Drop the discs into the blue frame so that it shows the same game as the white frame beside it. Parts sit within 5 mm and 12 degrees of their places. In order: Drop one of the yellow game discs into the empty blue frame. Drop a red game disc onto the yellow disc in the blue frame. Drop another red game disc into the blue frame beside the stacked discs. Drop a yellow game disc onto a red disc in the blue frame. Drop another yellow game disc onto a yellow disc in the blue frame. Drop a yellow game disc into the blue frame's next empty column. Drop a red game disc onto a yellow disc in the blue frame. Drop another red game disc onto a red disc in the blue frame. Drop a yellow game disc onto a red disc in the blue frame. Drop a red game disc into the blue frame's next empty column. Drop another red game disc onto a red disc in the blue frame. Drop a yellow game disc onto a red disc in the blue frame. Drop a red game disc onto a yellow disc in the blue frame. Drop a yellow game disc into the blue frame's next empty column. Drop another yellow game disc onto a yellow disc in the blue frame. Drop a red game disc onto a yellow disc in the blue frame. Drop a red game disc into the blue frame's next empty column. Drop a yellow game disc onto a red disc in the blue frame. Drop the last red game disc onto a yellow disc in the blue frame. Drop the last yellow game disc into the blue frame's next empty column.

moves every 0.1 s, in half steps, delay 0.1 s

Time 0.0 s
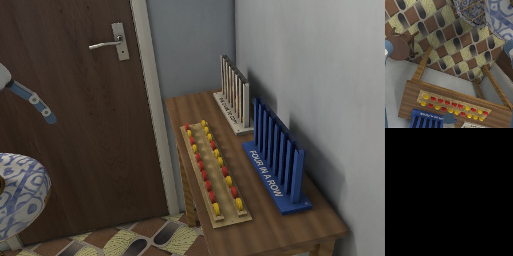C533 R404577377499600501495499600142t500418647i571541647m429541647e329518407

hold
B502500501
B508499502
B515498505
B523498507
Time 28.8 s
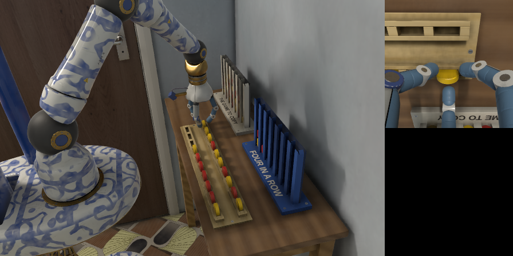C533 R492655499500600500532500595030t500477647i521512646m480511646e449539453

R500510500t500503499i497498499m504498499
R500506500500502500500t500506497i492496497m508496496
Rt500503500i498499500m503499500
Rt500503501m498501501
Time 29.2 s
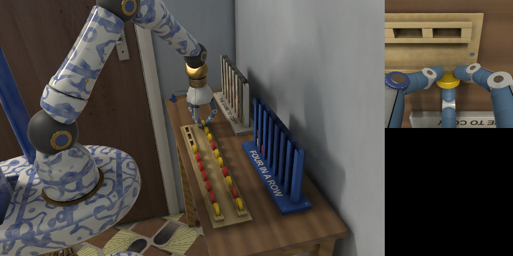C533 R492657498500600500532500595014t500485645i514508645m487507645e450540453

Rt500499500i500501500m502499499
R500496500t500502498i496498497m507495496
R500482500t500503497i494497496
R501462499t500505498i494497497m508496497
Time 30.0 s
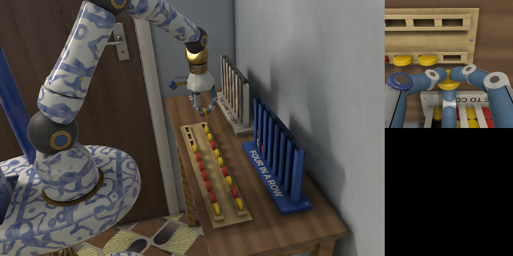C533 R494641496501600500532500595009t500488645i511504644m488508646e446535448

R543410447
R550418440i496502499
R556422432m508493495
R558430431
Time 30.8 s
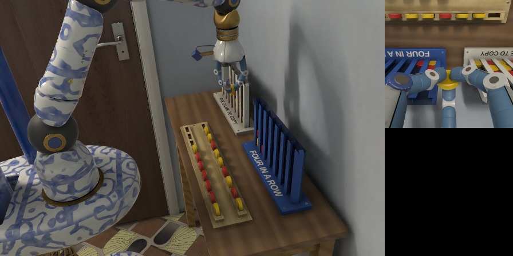C533 R517609469500600501532499595009t500488645i510505644m487507646e445529433

R585484434
R579500440i497503500m508493495
R557518458
R537532474
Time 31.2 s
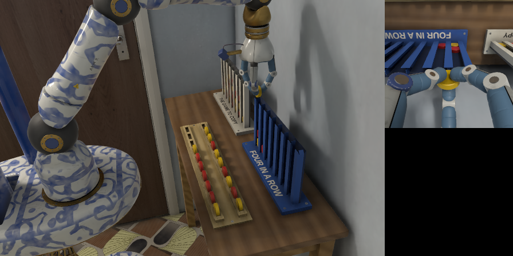C533 R533607456500600501532500595009t500488645i510505644m487507646e455535430

R518534489
R507530495
hold
hold
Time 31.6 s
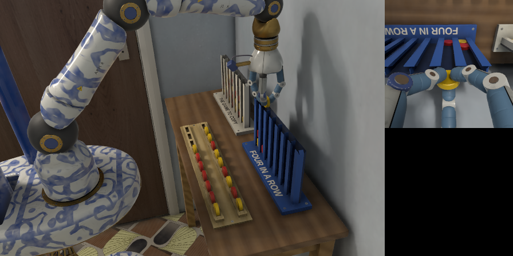C533 R537614454500600500532500595009t500488645i510505644m487507646e460538430

R500500500
hold
Rt500502499i498502500m506494496
R500502500t500501500i499501500m502498499
R499506501t500499500i501500500m499500500
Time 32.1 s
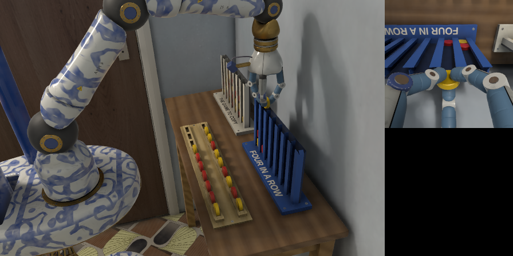C533 R537614454500600500532500595009t500488645i510505645m487507646e460538430

R499508501t500499500i501501500m499501500
R500506500t500498500i502501500m499501500
Rt500497500i503502500m499501500
Rt500493500i506504500m495503499
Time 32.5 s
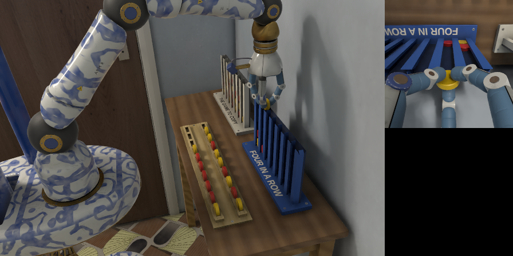C533 R537615454500600500532500595012t500487645i512505645m485508647e460538430

Rt500492501i507505501m494503500
Rt500493501i506505502m495503500
Rt500495501i504503502
R499498501i503502501
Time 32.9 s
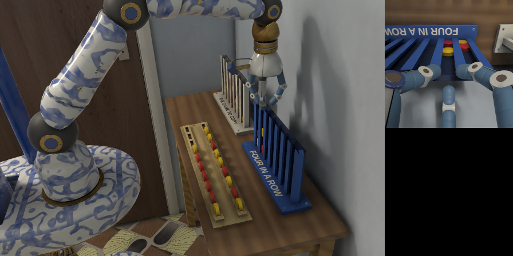C533 R537615454500600500532500595026t500479646i518510645m480511646e460538430

R490490505
R479482511
R453482525
R428490540
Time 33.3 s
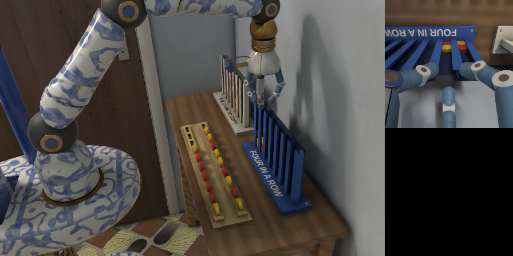C533 R535613455500600500532500595031t500476646i521512646m479512646e458537430

R413500554
R411512562
R415522566
R417530568
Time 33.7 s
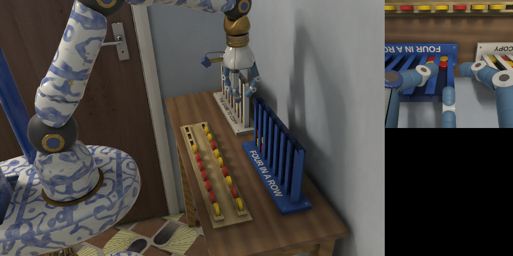C533 R518613465501600500532500595031t500476646i521512646m479512646e447529432

R420540568
R428550564
R439568558
R451582548501498501500
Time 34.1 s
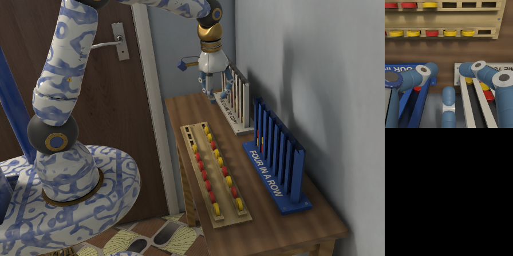C533 R502622480501600500532500595031t500476646i521512646m479512646e441527436

R466594534
R478600521
R491588510
R497570503
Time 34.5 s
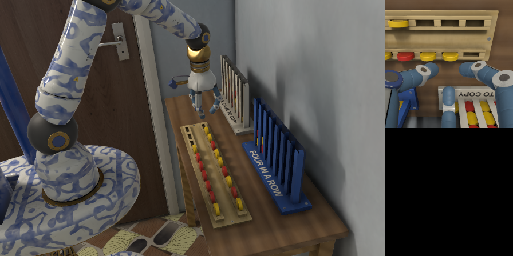C533 R494641487500600500532500595031t500476646i521512646m479512646e445532442

R499550499500500500500
R499536499
R500520500
hold
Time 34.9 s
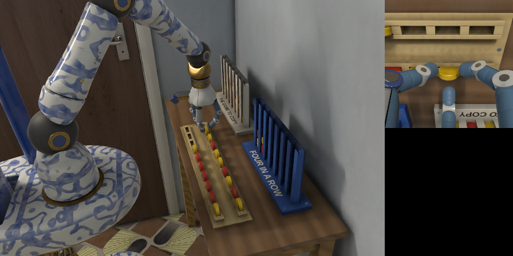C533 R494653488500600500532500595031t500476646i521512646m479512646e450536446

hold
hold
hold
R500506500t500502500i498499500m502499500
R500514500t500507500i494497500m506496500
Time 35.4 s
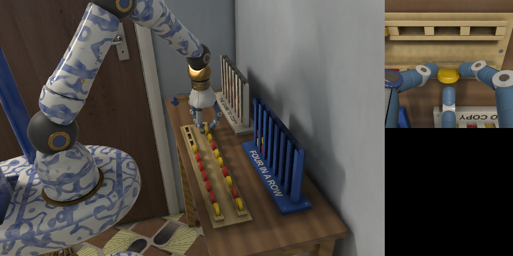C533 R494654488500600500532500595031t500476646i521512646m479512646e450536446

R500516500t500505500i497498500m503498500
R500510500t500504499i495497498m505497498
Rt500501500i499499500m502499500
R500502500t500504500i496498500m504498500
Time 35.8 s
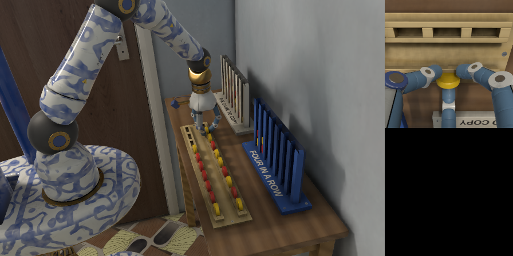C533 R494656488500600500532500595020t500482646i516509646m484509646e451538447

Ri498499501
Rt500504500i497498500m504498500
R499496499t500501499i499499499m502499499
R499484499t500503498i495497497m505497497
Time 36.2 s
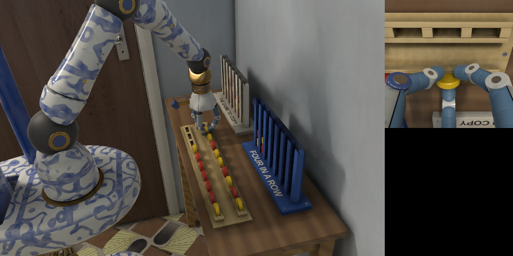C533 R494657488500600500532500595014t500485646i514508646m487508647e451538447

R501466499t500505497i492496496m508495495
R507438495
R512416490i495499498
R522406479m508495496
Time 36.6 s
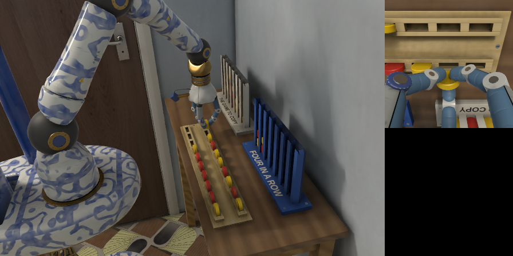C533 R495647487500600500532500595009t500488645i510504644m488507646e449535445

R532404467i497502499
R540406458
R546412453i496502499m508494496
R553420448
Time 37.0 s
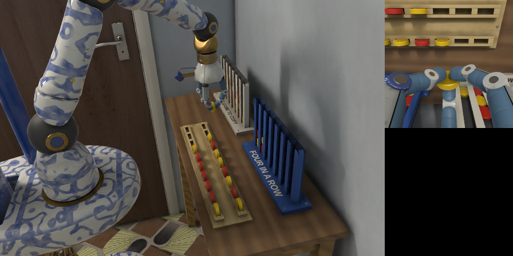C533 R501627480500600500532500595009t500488645i510504644m488507646e443529437

R558426445
R564430442i496502499
R569440441
R578452441m508493495
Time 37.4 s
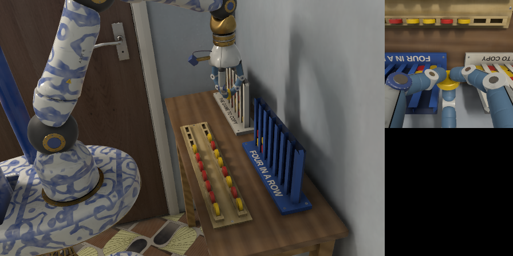C533 R514612468500600500532500595009t500488645i510504644m487507646e444528432

R584466444
R584486449
R576504458
R554522471i497503499
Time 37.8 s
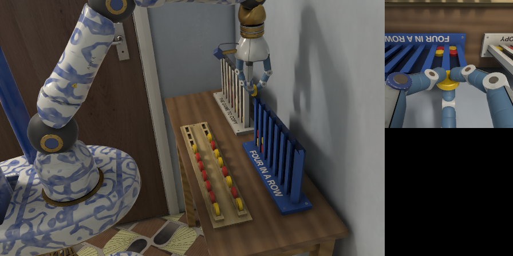C533 R531606457499600500532500595009t500488645i510504644m487507646e453533429

R530532484
R512532492t500501500i498504501m507494496
R504528498i500504501m505495496
R500516500m506495496
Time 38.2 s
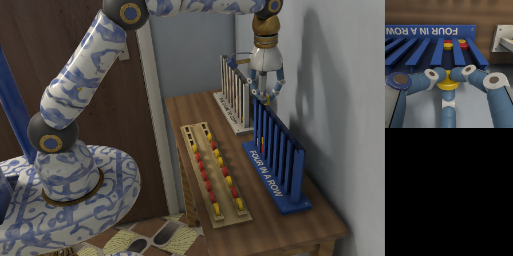C533 R537612454500600500532500595010t500487645i510505644m487507646e460538429

Ri498499499m505498498
hold
R500500500
Ri498500499m504498498
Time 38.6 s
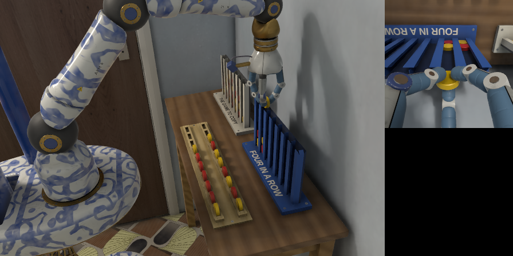C533 R537614454500600500532500595010t500487645i511505645m487507646e460538429

R500504500t500501500i499501500m501499499
R500508500t500499500i501501500m499500500
R500508503t500498500i502502500m499500500
R499506501t500497500m498501500
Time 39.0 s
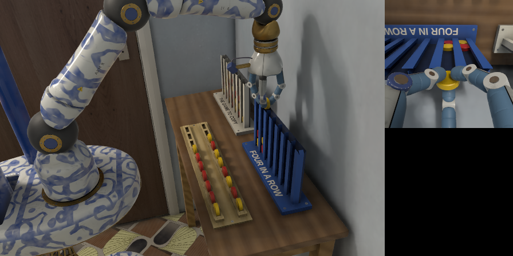C533 R537615454500600500532500595012t500487645i512505645m486508646e460538429

Rt500497500i503502500
Rt500494501i505504501m495503500
Rt500493501i506504501m495503500
Rt500493501i506504501
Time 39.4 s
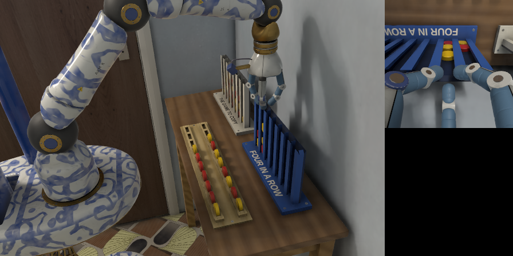C533 R537615454500600500532500595020t500482646i515508645m483509646e460538429

Ri504503501
R499498501
R489490503m499501500e486492509
R473480508e473480508
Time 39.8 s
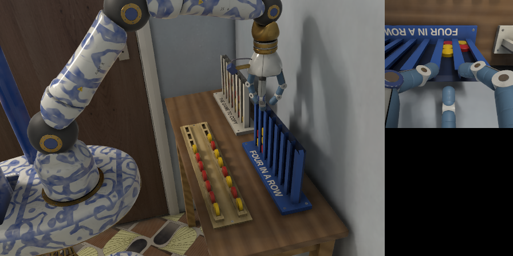C533 R536615454500600500532500595030t500476646i520511646m480511646e460538429

R443482521e453466504
R417494535e438456500
R403510547
R401522553
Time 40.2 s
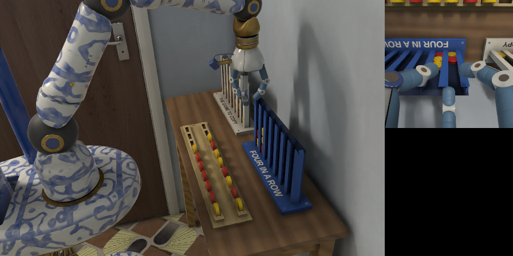C533 R523613460500600500532500595031t500476646i520511646m479512646e451532430

R405536557
R412550555
R425570550
R441586541
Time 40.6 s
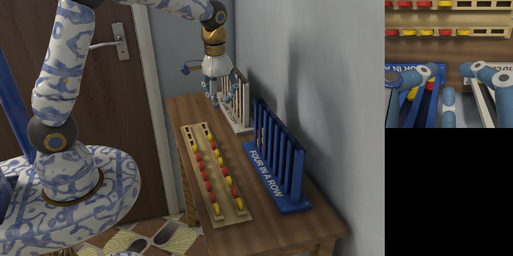C533 R504622471500600500532500595031t500476646i520511646m479512646e441526432

R460600529
R475606518
R489594509
R496576502
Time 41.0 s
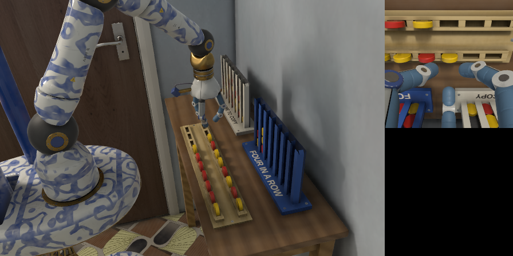C533 R496643477500600500532501595031t500476646i520512646m479512646e444529438

R500554500
R500538500
R500520500
hold
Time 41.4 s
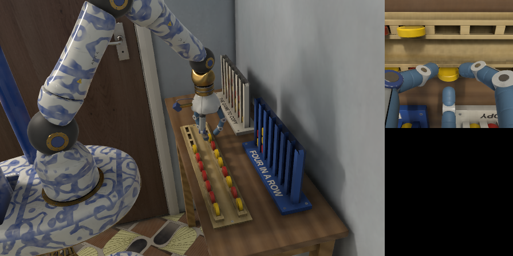C533 R496654477500600500532500595031t500476646i520512646m479512646e450534441

hold
hold
R500506500t500505500i496498500m504498500
R497512500t500511500i491495500m509495500
R497514500t500502499i497498499m503498499
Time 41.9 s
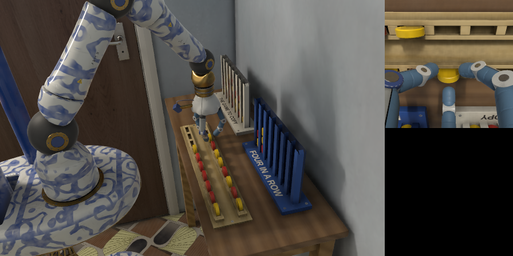C533 R496654477500600500532500595030t500477646i520511646m480512646e450534442

R500510500t500506498i492496497m508496497
Rt500503500i498499500m502499500
Rt500503501i498499501
Rt500502501i503502502m497502502
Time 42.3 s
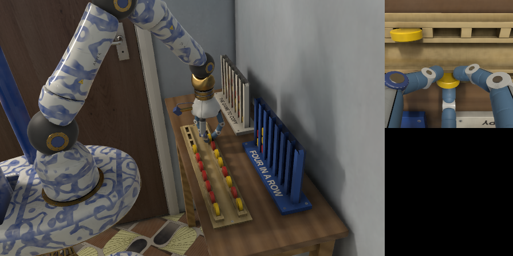C533 R496656477500600500532500595014t500485645i513507645m486508645e451535442

Rt500500499i499499499m502499499
R500498500t500505497i492496496m508495496
R500484500t500506497i490494495m510494495
R501466499
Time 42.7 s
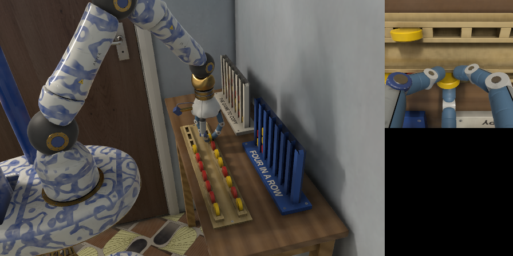C533 R496656477500600500532500595013t500487645i512507645m486508646e451535442

R505440494i495499498
R511418488i497502500m509494496
R520406481i497503500
R530404470
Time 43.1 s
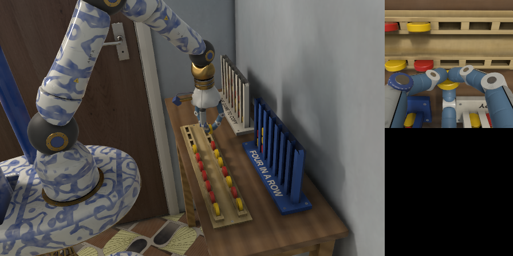C533 R497645476500600500532500595007t500489645i509503644m487508646e446531438

R541408461i496503499
R546414455m508493495
R553420451
R558424445
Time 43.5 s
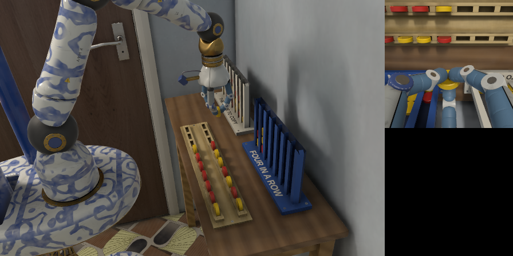C533 R505625469500600500532500595007t500489645i509503644m487508646e442527432

R564432442
R568440443
R578452444i496504499
R584466446
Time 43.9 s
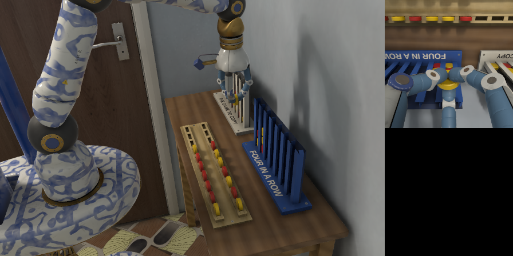C533 R518610457500600501532500595007t500489645i509503644m487507646e444527428

R584488452499500499500
R575506460i496499498m508495496
R552522472
R530530484
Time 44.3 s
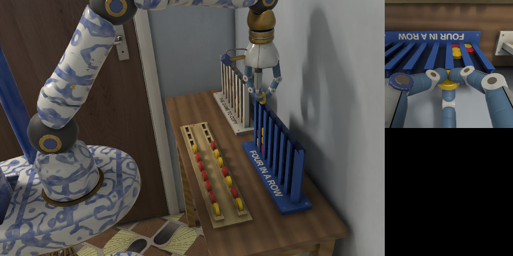C533 R534607446500600500531500595007t500489644i508504644m487508646e456535426

R514532494
R504528498
R500516500
hold
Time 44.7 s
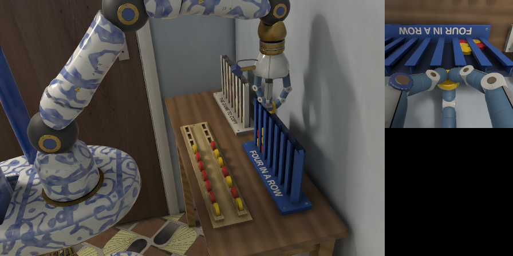C533 R539613444500600500532500595007t500489645i508503644m487508646e460538426

Ri496501499
hold
Rt500502499i497501499m506496497
R500504500t500501500i499500500m502499499
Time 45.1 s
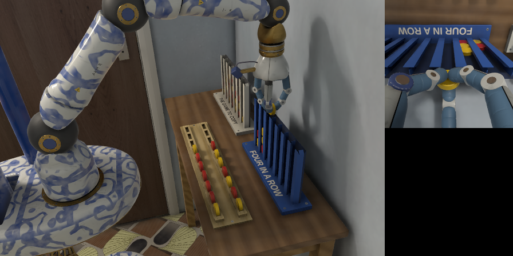C533 R539614444500600500532500595007t500489645i508503644m487508646e460538426

R499506501t500499500i501500500m499500500
R499508501t500498500i501501500m499501500
Rt500498500i502502500m499501500
R500502500t500497500i503502500m498501500
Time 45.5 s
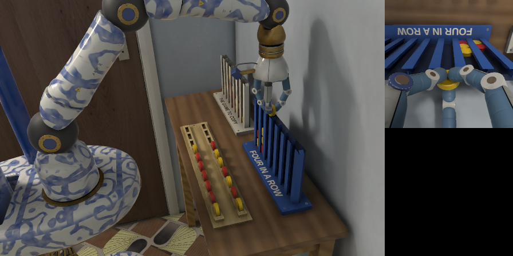C533 R538615445500600500532500595009t500488645i509503644m485509647e460538426

Rt500494501i506504501m495503500
Rt500491501i508506502m494503500
Rt500492501i508506502m496502500
Rt500494501i506505502
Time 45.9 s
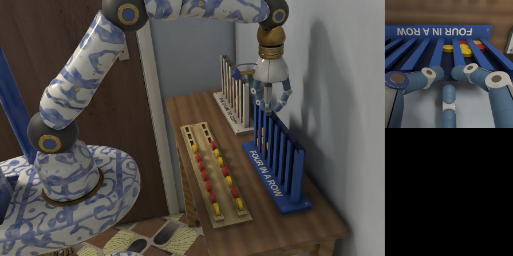C533 R538615445500600500532500595020t500482645i514506645m481511647e460538426

hold
Ri502502501
R493496499
R482486499
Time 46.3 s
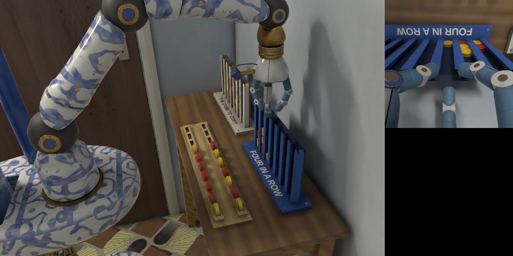C533 R538615445500600500532500595030t500477646i520511646m480512647e460538426

R458480502
R428484505
R407494507
R394506509
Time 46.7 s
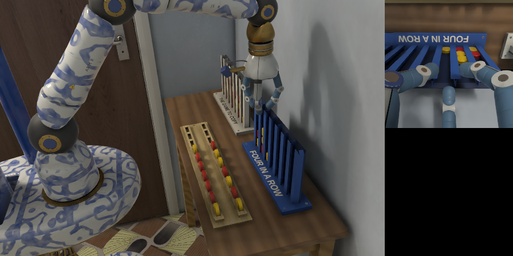C533 R530612445501600500532500595030t500477646i520511647m480512647e453532425

R392516512
R392524515
R400536517
R405548519
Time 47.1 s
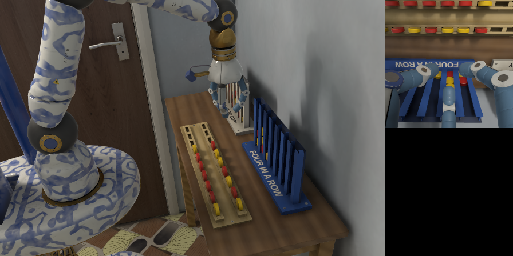C533 R508615448501600500532500595030t500477646i520511647m480512647e435523423

R417562517
R431578516
R452592511
R471602506
